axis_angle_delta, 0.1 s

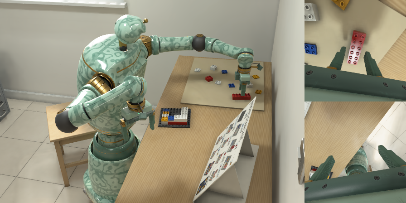R 404 -410 234, 0 0 -100, -55 -83 -1, 110. L 658 305 56, 0 1 -100, 38 -93 -1, 46. Base. Camera 971 -1417 1144, -37 74 -56, 91 42 -5

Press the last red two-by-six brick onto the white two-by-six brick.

right position: 0.0 0.0 0.0
left position: -0.1 -0.1 -0.9
base: 0.0 0.0 0.0
